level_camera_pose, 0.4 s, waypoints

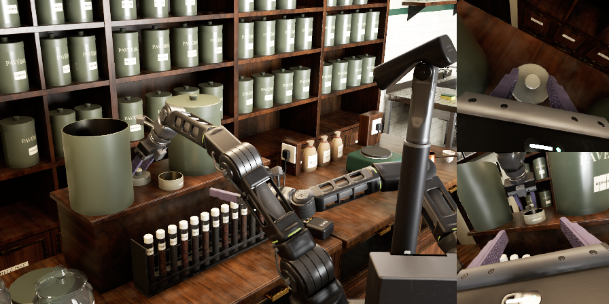R -17 605 1398, -86 0 51, 51 0 86, 102. L -307 604 1541, -52 79 33, 53 0 85, 55. Camera 907, 0 33 94, 100 0 0
R496651600414500551551500586102 L423651635448579533553500585055

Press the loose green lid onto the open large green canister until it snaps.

L423650635
